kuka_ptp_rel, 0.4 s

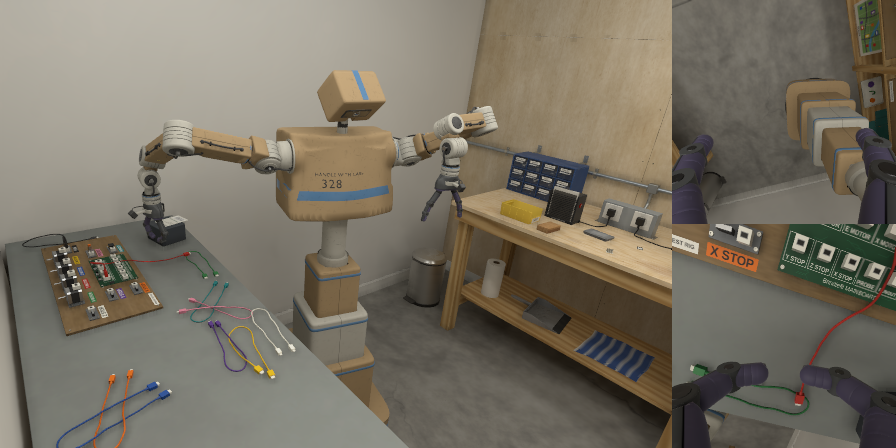R joints -36 113 -111 97 57 16 -112, -90 -654 126, -1 1 -100, -87 -50 0, 25, tips 0 -21 130, 0 21 130. L joints 130 40 -104 124 -84 31 -99, 313 262 294, 0 0 -100, 0 -100 0, 126, tips 0 75 146, 0 -74 147. Torso joints 633. Base. Camera 1447 -637 814, -85 37 -38, 38 92 6

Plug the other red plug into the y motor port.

R: PTP_REL {A1 -1.30, A2 -10.49, A3 2.03, A4 -4.94, A5 -5.87, A6 7.43, A7 0.30}
L: PTP_REL {A1 -0.03, A2 0.00, A3 -0.04, A4 -0.08, A5 -0.01, A6 -0.02, A7 -0.10}
